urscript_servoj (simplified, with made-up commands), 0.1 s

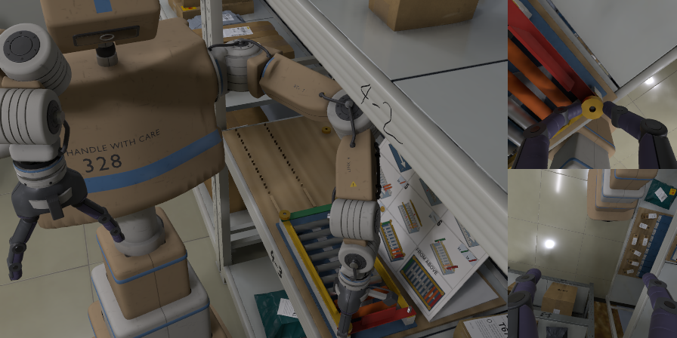R joints 150 10 -121 84 -84 59 60, 368 -180 453, 0 0 -100, 0 100 0, 126, tips 0 -74 146, 0 74 147. L joints 94 24 -126 71 -58 13 -88, 463 292 69, 0 0 -100, 67 -74 0, 22, tips 0 20 145, 0 -19 146. Torso joints 552. Base. Camera 958 -198 1046, -68 37 -64, 48 88 0
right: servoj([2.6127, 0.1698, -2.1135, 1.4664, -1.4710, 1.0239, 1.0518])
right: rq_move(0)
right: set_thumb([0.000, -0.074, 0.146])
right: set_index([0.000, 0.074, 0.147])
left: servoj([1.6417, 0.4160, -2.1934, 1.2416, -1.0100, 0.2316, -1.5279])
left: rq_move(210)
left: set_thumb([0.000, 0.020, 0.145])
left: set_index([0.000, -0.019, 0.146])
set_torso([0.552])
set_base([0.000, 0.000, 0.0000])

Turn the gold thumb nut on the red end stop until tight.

right: servoj([2.6189, 0.1622, -2.1225, 1.4533, -1.4772, 1.0346, 1.0366])
left: servoj([1.6665, 0.4066, -2.2394, 1.2552, -0.9769, 0.2574, -1.9996])
left: rq_move(240)
left: set_thumb([0.000, 0.009, 0.141])
left: set_index([0.000, -0.003, 0.140])
set_torso([0.549])
set_base([0.000, 0.000, -0.0002])
